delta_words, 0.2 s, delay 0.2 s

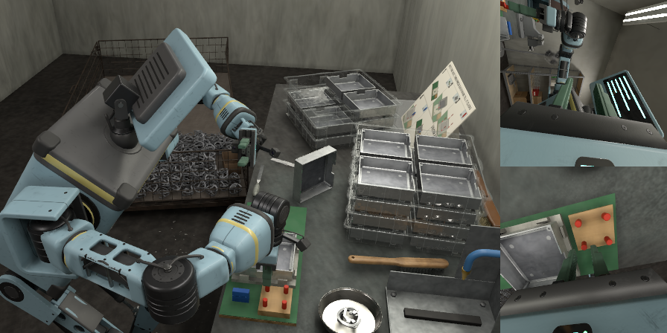R 48 911 904, 0 100 -1, -15 -1 -99, 27. L -19 746 1209, -15 -31 -94, 3 -95 31, 40. Base. Camera 989, 0 54 84, 100 0 0

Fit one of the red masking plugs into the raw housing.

R right 1 down 31 tipaway 0 L right 0
